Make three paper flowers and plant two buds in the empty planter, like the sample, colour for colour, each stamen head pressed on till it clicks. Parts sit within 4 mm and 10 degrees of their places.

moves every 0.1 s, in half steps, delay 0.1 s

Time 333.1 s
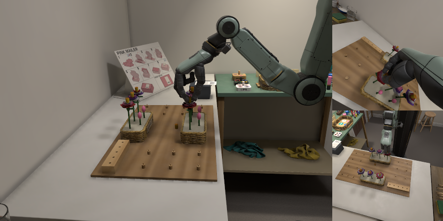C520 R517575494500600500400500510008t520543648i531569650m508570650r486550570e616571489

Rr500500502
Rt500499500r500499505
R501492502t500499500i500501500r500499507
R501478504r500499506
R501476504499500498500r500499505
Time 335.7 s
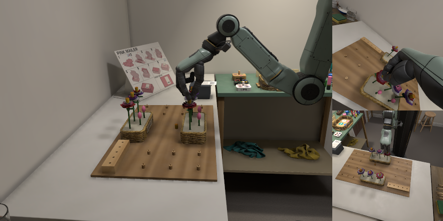C520 R517574494499600500400499510000t519549648i531560649m508560649r486548574e615570489

R501502502
R500494500t501508498i499497499m500496499r500501498
R500488500t501509497i499496499m500496498r500501498
R500488500m500497498r500501497
Rt501507498i499497499m500498498
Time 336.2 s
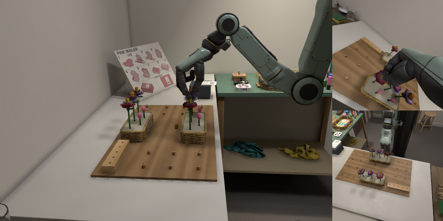C520 R518572494500600500400500510000t520549648i530560650m508559649r486550570e613570489

R500498500t501508497i499496498r500501498
Rm499497498r500501499
Rr500501499
Rt501506498i499498499m500498499r500500501
Rt500499500i500504500m500504500r500498505
Rt500492501i501510501m501511501r500497509
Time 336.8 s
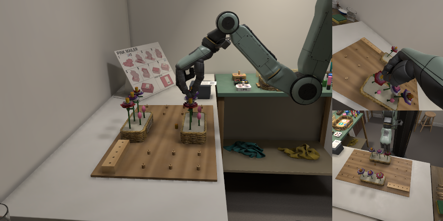C520 R518572494500600500400500510000t520550647i530561649m508560649r486551568e613570489

Rt500489501i501511500m500513500r500500508
Ri500509501m500510501r500500507
Rr500499504
hold
hold
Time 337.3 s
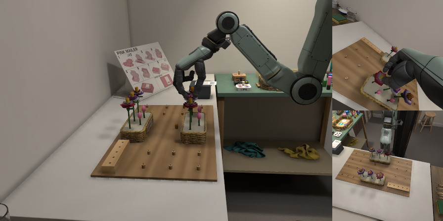C520 R518572494500600500400500510015t520539648i531573650m508574650r486548579e613570489

R500504500
R499510498
R499514498
R500514497
R500510497
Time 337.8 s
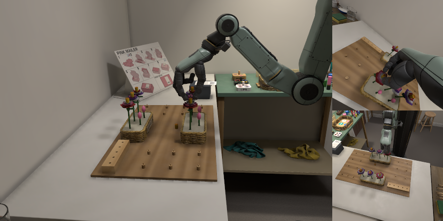C520 R517574494500600500400500510015t520539648i531573650m508574650r486548579e615570489

R500506500
hold
R500500500
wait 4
R502500499t500503500i500495500m500496500
R505500497t500505500i500494500m500495500
